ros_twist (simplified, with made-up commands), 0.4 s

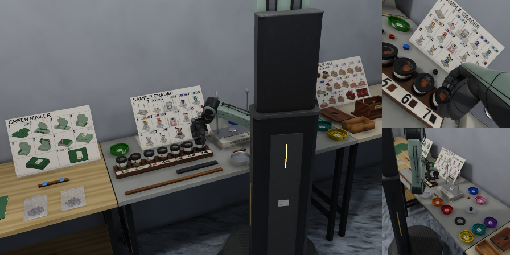R 277 322 79, 0 -1 -100, 93 36 0, 45, tips 19 23 148, 32 87 150, 7 87 149, -14 51 68. Base. Camera -1434 398 957, 91 -2 -42, -5 -100 -6

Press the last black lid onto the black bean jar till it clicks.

twist: {linear: {x: 0.000, y: 0.000, z: -0.012}, angular: {x: 0.01, y: 0.00, z: 0.04}}
gripper: {position: 0.030}
thumb: {thumb_x: 0.000, thumb_y: 0.000, thumb_z: 0.000}
index: {index_x: 0.000, index_y: 0.000, index_z: 0.000}
middle: {middle_x: 0.000, middle_y: 0.000, middle_z: 0.000}
ring: {ring_x: 0.000, ring_y: 0.000, ring_z: 0.000}
cmd_vel: {linear: {x: 0.000, y: 0.000}, angular: {z: 0.000}}
